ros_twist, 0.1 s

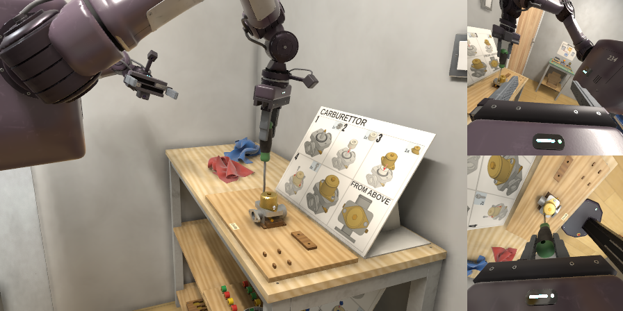R 550 -119 234, -6 11 -99, -91 -42 1, 32. L 391 178 326, -14 -99 -7, -94 11 33, 110. Base. Camera -20 -769 427, 56 78 -28, 81 -58 1

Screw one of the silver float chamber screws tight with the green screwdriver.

right_twist: {linear: {x: 0.007, y: 0.005, z: 0.003}, angular: {x: 0.01, y: 0.03, z: 1.96}}
right_gripper: {position: 0.000}
left_twist: {linear: {x: 0.000, y: 0.000, z: 0.000}, angular: {x: 0.00, y: 0.00, z: 0.00}}
left_gripper: {position: 0.110}
cmd_vel: {linear: {x: 0.000, y: 0.000}, angular: {z: 0.00}}
